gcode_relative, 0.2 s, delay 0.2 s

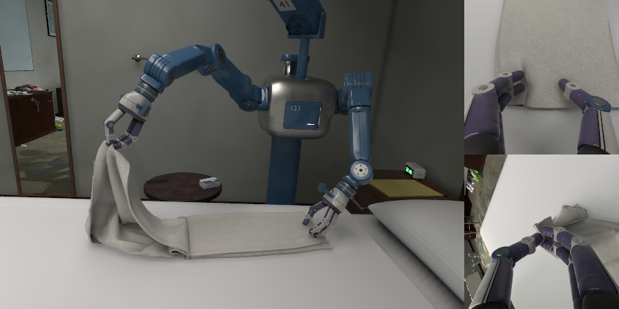R 678 -639 891, 29 -51 -81, -68 49 -55, 0, tips 0 -6 143, 12 7 145, -12 7 145. L 599 -48 615, 11 -63 -77, -99 -12 -4, 54, tips 0 36 146, 12 -35 147, -12 -35 147. Camera 1496 -356 1101, -96 4 -27, 3 100 5

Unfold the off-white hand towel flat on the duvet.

T2 G91 G1 X1.8 Y-0.2 Z-2.2 A0.3 B-2.5 C0.1 S39.2
T2 M100 (thumb) 0.0 -2.4 0.1
T2 M100 (index) 0.0 2.8 0.0
T2 M100 (middle) 0.0 2.6 0.1
